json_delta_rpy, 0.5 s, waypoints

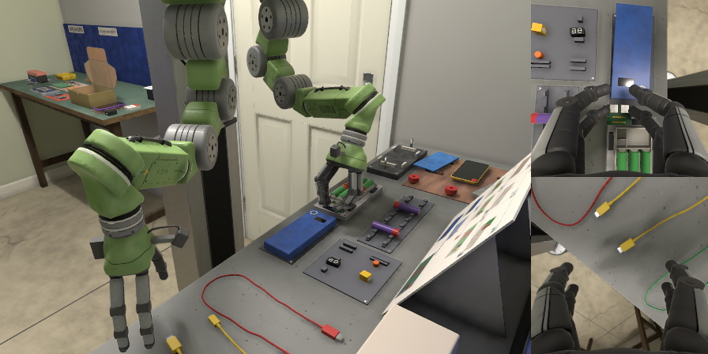R 220 -569 83, 3 2 -100, 58 -82 0, 126, tips 18 -74 147, 18 74 147, -18 74 147, -18 -74 147. L 362 -87 64, -11 -42 -90, -98 18 4, 24, tips 18 20 146, 18 -20 147, -18 -22 147, -18 22 147. Base. Camera 638 -876 537, -46 77 -44, 87 50 -3

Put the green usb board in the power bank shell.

{"right": {"position": {"x": 0.3, "y": -0.4, "z": -0.4}, "rotation": {"roll": -0.1, "pitch": 0.0, "yaw": 0.0}}, "left": {"position": {"x": -29.0, "y": 54.8, "z": 0.0}, "rotation": {"roll": -7.4, "pitch": 3.2, "yaw": 0.2}, "grip": 0.20, "thumb": {"thumb_x": 0.0, "thumb_y": 0.2, "thumb_z": 0.1}, "index": {"index_x": 0.0, "index_y": -0.3, "index_z": 0.1}, "middle": {"middle_x": 0.0, "middle_y": 5.0, "middle_z": -1.8}, "ring": {"ring_x": 0.0, "ring_y": -4.1, "ring_z": -1.0}}, "base": {"forward": 0.0, "left": -0.1, "turn_left": 0.0}}
